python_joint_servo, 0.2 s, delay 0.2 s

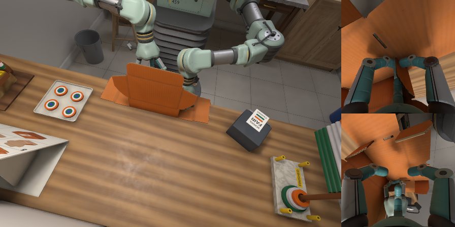R joints 96 32 -95 117 -126 85 112, 484 -61 79, 27 23 -94, -65 76 -1, 46, tips 0 -31 133, 27 15 133, -27 15 133. L joints 87 23 -95 93 -133 95 133, 565 80 3, 22 -1 -97, 1 100 0, 0, tips 0 11 131, 5 -4 131, -6 -4 131. Torso joints 258. Base. Camera 958 58 633, -50 -1 -87, -20 97 11
right.servo_j([1.682, 0.565, -1.655, 2.046, -2.196, 1.489, 1.955])
right.gripper.move(0.046)
right.move_thumb(0.000, -0.031, 0.133)
right.move_index(0.027, 0.015, 0.133)
right.move_middle(-0.027, 0.015, 0.133)
left.servo_j([1.526, 0.400, -1.662, 1.614, -2.330, 1.655, 2.316])
left.gripper.move(0.000)
left.move_thumb(0.000, 0.011, 0.131)
left.move_index(0.005, -0.004, 0.131)
left.move_middle(-0.006, -0.004, 0.131)
torso.move(0.258)
base.move(0.000, 0.000, 0.000)

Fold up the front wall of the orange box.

right.servo_j([1.643, 0.411, -1.788, 2.263, -2.544, 1.415, 1.992])
right.move_index(0.027, 0.015, 0.132)
left.servo_j([1.503, 0.392, -1.671, 1.592, -2.331, 1.641, 2.309])
left.gripper.move(0.013)
left.move_thumb(0.000, -0.006, 0.119)
left.move_index(-0.016, 0.010, 0.109)
left.move_middle(0.016, 0.009, 0.109)
torso.move(0.256)
